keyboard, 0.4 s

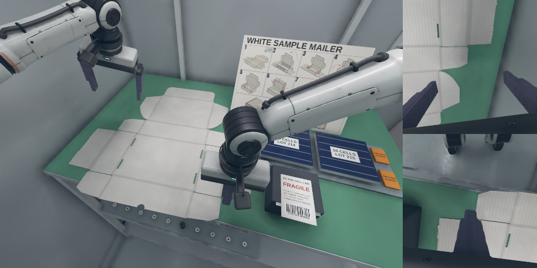R 67 465 192, 0 100 0, -98 0 22, 0. L -276 348 505, -26 94 22, -96 -27 0, 128. Base. Head 0 48. Camera 1374, 0 74 67, 100 0 0

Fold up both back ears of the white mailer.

L> d7 f8 s16 k1 e7 l8
